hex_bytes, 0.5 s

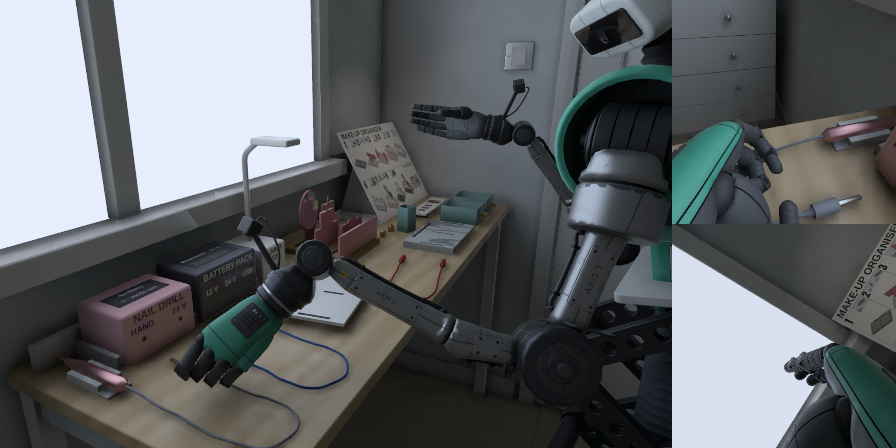R 214 73 1139, -92 -17 -35, -36 -1 93, 96, tips 15 -12 123, 21 106 124, 4 106 125, -13 107 122, -28 104 102. L -194 384 585, -54 79 29, 47 -1 88, 16, tips 17 -25 106, 17 -68 107, 6 -43 74, -10 -40 66, -22 -39 60. Base. Camera 417, 0 29 96, 100 1 0

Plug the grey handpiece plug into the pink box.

80080080080080080000080080080080080080080080080080080080080080080082482A85D7F17BD81ED58800800800800800800800800800800800800800800800800800800
